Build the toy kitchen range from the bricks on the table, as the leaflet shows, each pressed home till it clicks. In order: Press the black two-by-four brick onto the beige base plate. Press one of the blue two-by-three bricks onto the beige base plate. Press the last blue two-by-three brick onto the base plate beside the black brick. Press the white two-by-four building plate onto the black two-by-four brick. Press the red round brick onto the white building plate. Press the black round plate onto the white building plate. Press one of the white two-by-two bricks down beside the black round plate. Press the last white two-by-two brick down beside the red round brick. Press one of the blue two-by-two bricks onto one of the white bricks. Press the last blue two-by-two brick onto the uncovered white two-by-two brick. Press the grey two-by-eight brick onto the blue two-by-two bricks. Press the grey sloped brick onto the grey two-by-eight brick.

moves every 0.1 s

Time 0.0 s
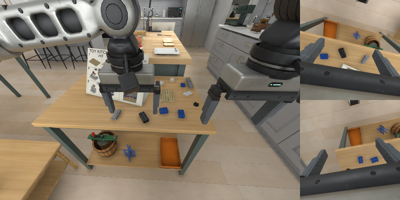C541 R546551291500600500400500502110e613517275 L488556304500600500400500502110e416512299

L500500500500500500460
L501501507500498500460
L501503518500494500460
L502516529500490500477
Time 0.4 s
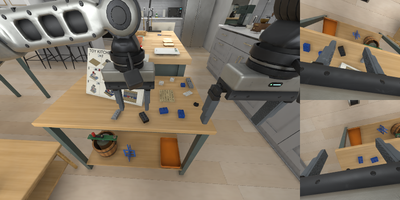C541 R546551291500600500400500502110e613517275 L488557309500600500400500496049e417512299

L503533537500488500500
L504545541500486500500
L504548542500486500500
L503549543501486500500
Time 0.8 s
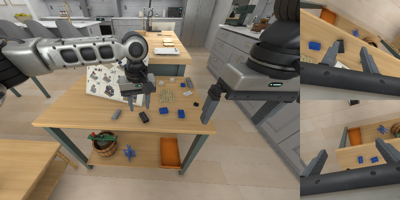C541 R546551291500600500400500502110e613517275 L489576326500600499403499477048e421521303

L503549543501486500500e515523507
L504549541501486500500e518521506
L504549539501487500500
L503543532501490500500
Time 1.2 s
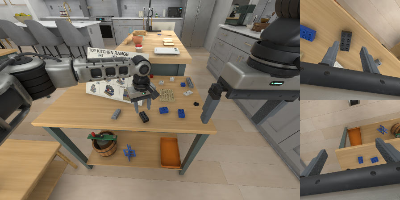C541 R546550291500600500400500502110e613517275 L491596343499600499409499458048e429531306

L502533521501493499500
L501521511501496499500
hold
hold
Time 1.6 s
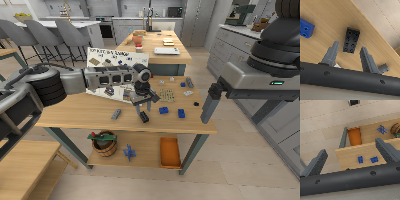C541 R546550291500600500400500502110e613517275 L491603347500600500411500454048e433537306

hold
L500502500
L500509499
L499517498
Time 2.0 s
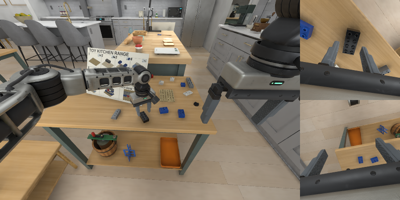C541 R546550291500600500400500502110e613517275 L491606347500600500411500454048e432537306

L499520499
L500519500
L500513500
L500507500500500500460
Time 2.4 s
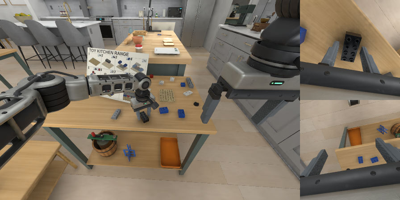C541 R546550291500600500400500502110e613517275 L491612347500600500411500454048e433541306

L500502500500500500460
L500500500500500500460
L500500500
L500497500
L500483500e498487501
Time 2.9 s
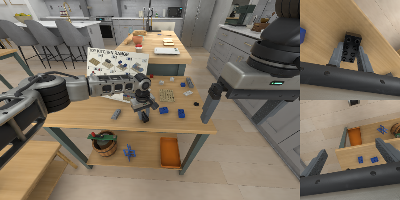C541 R546550291500600500400500502110e613517275 L491612346500600500411500454030e433542306

L500466500
L500449500
L500439500
L500433500
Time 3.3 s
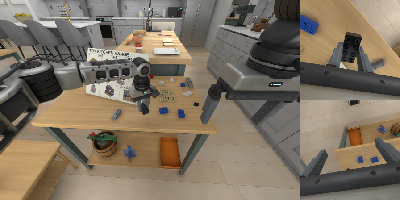C541 R546551291500600500400500502110e613517275 L491593347500600500411500454030e431532306

L500433499e500466498
L500434500e503466497
L500438500e505469496
L500451500e506475496
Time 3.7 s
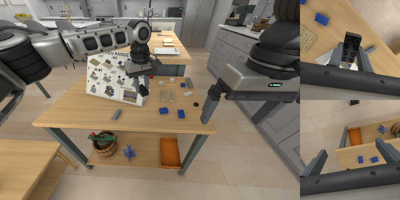C541 R546551291500600500400500502110e613517275 L491566347500600500411500454030e432518305

L500465500
L500481500
L500494500
hold
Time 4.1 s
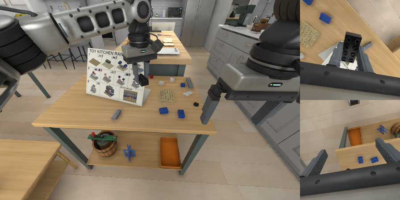C541 R546551291500600500400500502110e613517275 L491556346500600500411500454030e433513304

hold
hold
hold
B500500497
B501500491
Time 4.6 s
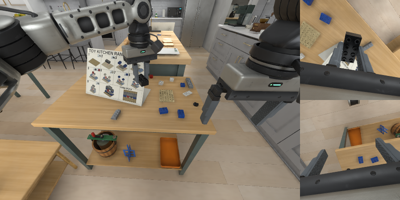C541 R546551291500600500400500502110e613517276 L491556346500600500411500454030e433513304

B501500484
B502500478
L501500500 B502500471
B503500465
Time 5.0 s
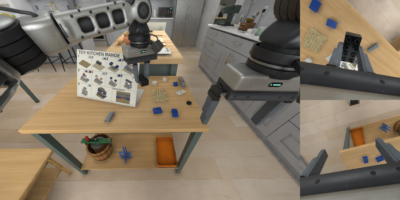C541 R546551291500600500400500502110e613517277 L491556346500600500411500454030e432513303

R501500500 B503500459
B504500454
B504500448
L501500500 B505500443
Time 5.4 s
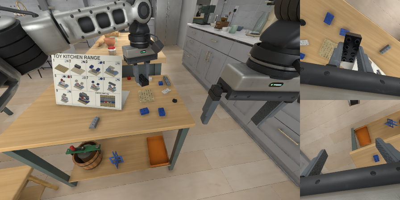C541 R546551291500600500400500502110e612517277 L491556346500600500411500454030e432513303

B505499438
B506499433
B506500429
R500500499 B506500426
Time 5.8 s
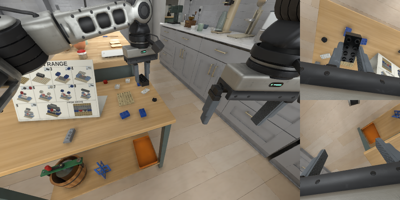C541 R546551291500600500400500502110e612517278 L491556346500600500411500454030e432513302

R500500499 B506500423
L501499500 B506499419
B506499417
B507499416
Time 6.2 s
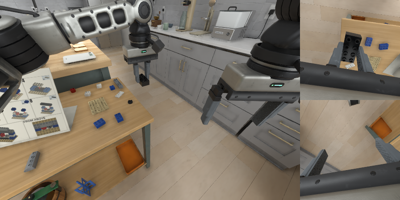C541 R546551291500600500400500502110e612517278 L491556347500600500411500454030e431513302

B507500415
B507500413
B507499413
B507499413
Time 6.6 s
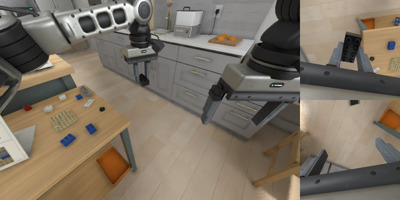C541 R546551291500600500400500502110e612517278 L491556347500600500411500454030e431513302

B507500414
B507500415
B507499417
B506499420
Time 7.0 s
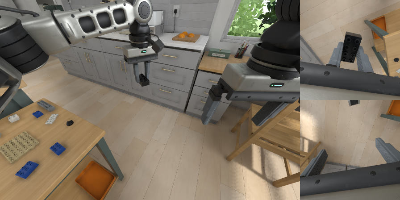C541 R546551291500600500400500502110e612517278 L491556347500600500411500454030e431513302

B506500422
B506500425
B506500429
B505499433
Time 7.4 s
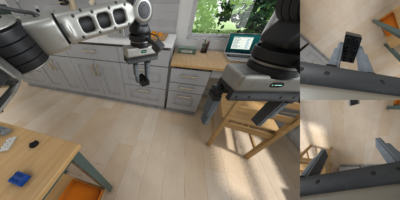C541 R546551291500600500400500502110e614517275 L491556347500600500411500454030e434513304

B505499437
B505500442
L499500500 B504500447
B504500452
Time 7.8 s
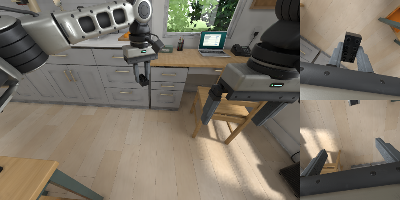C541 R546551291500600500400500502110e613517277 L491556346500600500411500454030e433513303

R500500500 B503500458
B503500465
B502500471
R499500500 L499500500 B502500477
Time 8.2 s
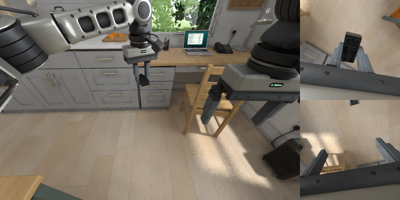C541 R546551291500600500400500502110e613517276 L491556346500600500411500454030e433513304

B501500483
B501500490
hold
B503500501
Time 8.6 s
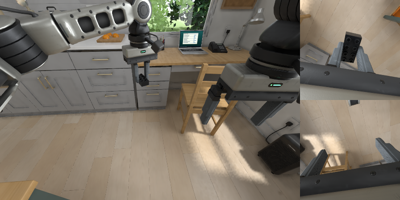C541 R546551291500600500400500502110e613517275 L491556346500600500411500454030e434513304

L499500500 B506500506
R500500501 B510500510
B514500514
B518500517
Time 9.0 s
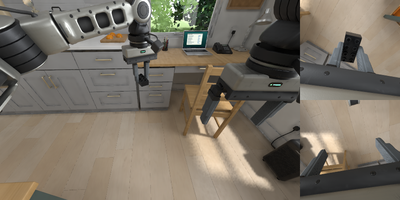C541 R546551291500600500400500502110e614517274 L491556347500600500411500454030e434513304

B522500521
B526501526
B530501530
B534501533
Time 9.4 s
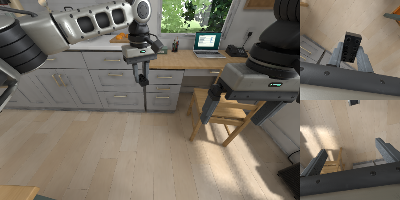C541 R546551291500600500400500502110e613517275 L491556346500600500411500454030e433513304

B538501536
B541501539
R499500501 L499501500 B544502543
B547502547
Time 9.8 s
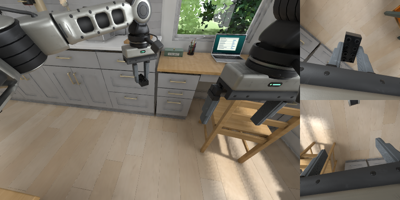C541 R546551291500600500400500502110e614517271 L491556346500600500411500454030e435513303

B551503550
B554503552
B556503555
L499500500 B559503558
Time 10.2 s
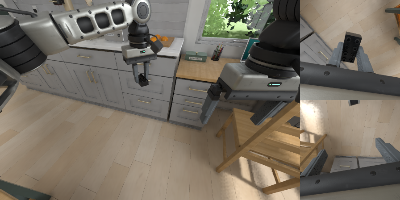C541 R546551291500600500400500502110e614517270 L490556346500600500411500454030e435513303

B562503560
L499500501500499500500 B564503563
B566504565
B568504567
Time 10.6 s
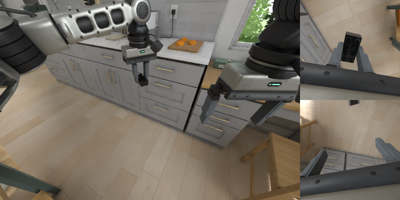C541 R546551291500600500400500502110e614517269 L490556346500600500412500453030e435513302

R499500500 B570505568
B572505570
B573505572
B574505573
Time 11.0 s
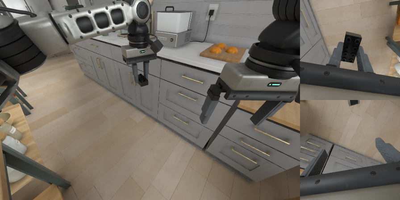C541 R546551291500600500400500502110e613517276 L490556346500600500412500453030e433513304

B575505574
B577505575
B577505575
B577505575
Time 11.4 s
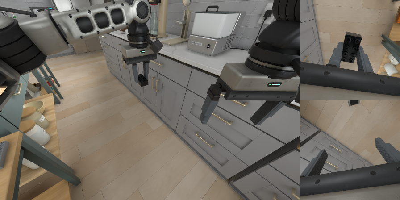C541 R546551291500600500400500502110e614517268 L490556346500600500412500453030e435513302

B577505576
B577506576
B577506576
B577505575
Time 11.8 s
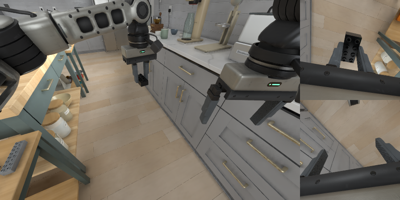C541 R546551291500600500400500502110e614517268 L490556346500600500412500453030e435513302

B576505574
B575505573
B574505573
B572505571
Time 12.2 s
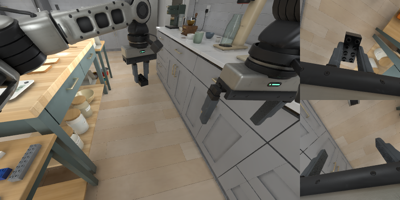C541 R546551291500600500400500502110e613517276 L490556346500600500412500453030e433513304

B571504570
B569504568
B567504566
B565504564
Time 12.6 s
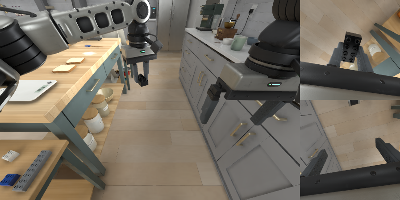C541 R546551291500600500400500502110e614517269 L490556346500600500412500453030e435513302

B563503562
B561503559
B558503556
B555503554
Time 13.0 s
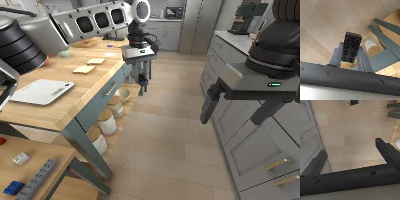C541 R546551291500600500400500502110e614517270 L490556346500600500412500453030e435513302

B552503552
B549502548
B546502545
B543501542
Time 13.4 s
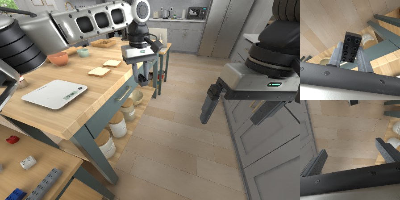C541 R546551291500600500400500502110e614517271 L490556346500600500412500453030e434513303

B539501538
L501500500 B536501534
B532501531
B528501528
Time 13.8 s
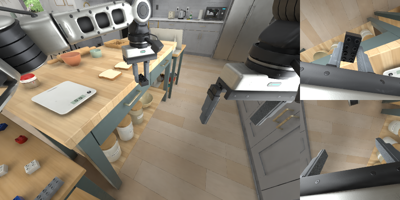C541 R546551291500600500400500502110e614517273 L491556346500600500412500453030e434513303

B524501524
L500499499 B520500520
B516500516
R501500499 L501499499500501500500 B512500512
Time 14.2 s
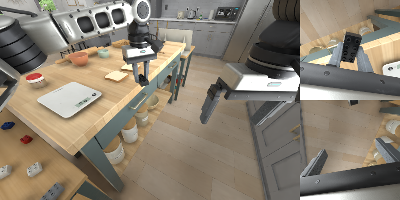C541 R546551291500600500400500502110e613517274 L491556346500600500412500453030e434513304

B509500508
hold
B501500504
B500500511
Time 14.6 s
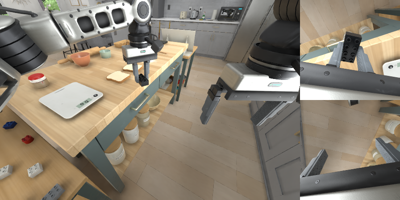C541 R546551291500600500400500502110e613517275 L491556346500600500411500454030e434513305

B500500523
L499501501 B500500535
B500500545
R499500500 L499500500 B500500554
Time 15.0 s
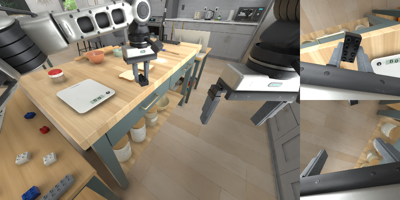C541 R546551291500600500400500502110e614517273 L491556346500600500411500454030e435513306

L499500500 B500500563
L499500500500499500500 B500500570
B500500574
B500500577
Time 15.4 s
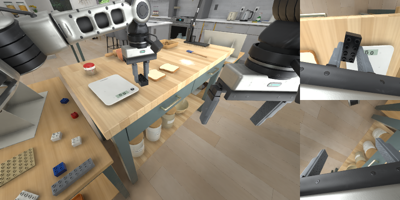C541 R546551291500600500400500502110e615517272 L490556346500600500412500453030e435513306

B500500580
L499500500 B500500581
B500500579
B500500575
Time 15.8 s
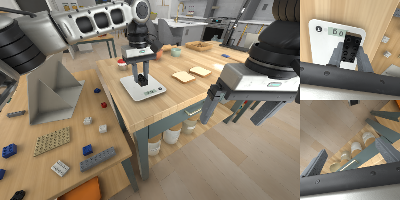C541 R546551291500600500400500502110e615517272 L490556346500600500412500453030e435513306

R500500500 B500500569
B500500563
L501500500 B500500555
B500500546
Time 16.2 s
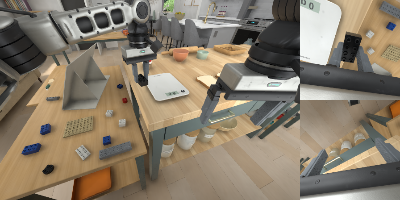C541 R546551291500600500400500502110e614517274 L490556346500600500412500453030e434514305

B500500536
L501500500 B500500525
R501500500 B500500514
L502500500500501501500
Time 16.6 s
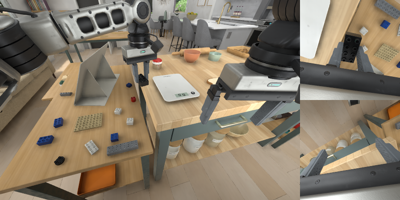C541 R546551291500600500400500502110e613517275 L491556347500600500412500453030e433514304

hold
L500499500500500500500
hold
L500500500
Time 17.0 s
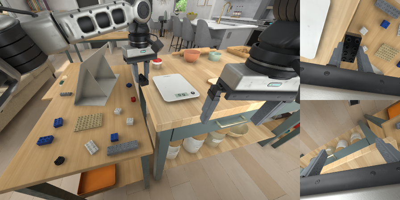C541 R546551291500600500400500502110e613517275 L491556347500600500412500453030e434513304

hold
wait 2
L489495499500508500500
L477493498500517500500
L463507497500526500500
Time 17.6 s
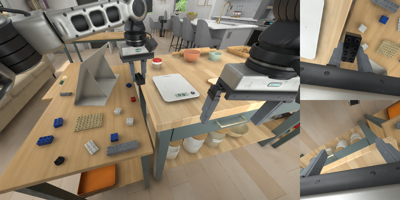C541 R546551291500600500400500502110e613517275 L488555346500600500408500461030e429513304

L454526497500533500500
L450536497500536500500
L449537496499536500500e457519485
L450538496499536500500
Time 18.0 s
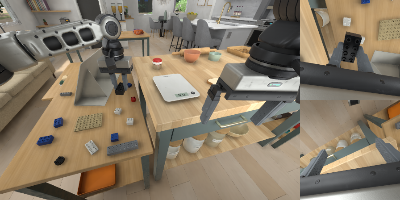C541 R546551291500600500400500502110e613517275 L466567345500600500401500514030e411522299

L450538496500537500500
L450538496500537500500
L450538496500537500500
L450538496500537501500
